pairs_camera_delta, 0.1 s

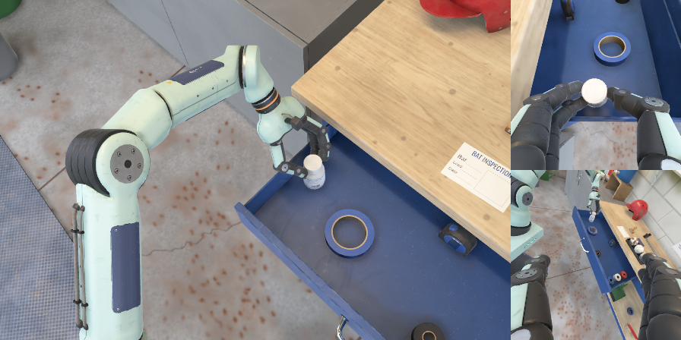R 209 530 399, 5 -51 86, 83 -46 -32, 152, tips 0 -92 177, 15 90 178, -15 90 178. L 125 -19 1074, 54 67 51, -67 71 -23, 34, tips 0 29 177, 15 -30 178, -15 -26 178. Camera 1078, -12 -40 -91

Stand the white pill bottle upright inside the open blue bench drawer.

R: position x=-1 y=-1 z=-1 rotation rx=+0.2 ry=+0.0 rz=+0.0 thumb thumb_x=+0 thumb_y=+0 thumb_z=+0 index index_x=+0 index_y=+0 index_z=+0 middle middle_x=+0 middle_y=+0 middle_z=+0 | L: position x=+1 y=+0 z=+3 rotation rx=+0.2 ry=-0.1 rz=-0.2 grip=-15 thumb thumb_x=+0 thumb_y=-12 thumb_z=-4 index index_x=+0 index_y=+10 index_z=-3 middle middle_x=+0 middle_y=+8 middle_z=-2
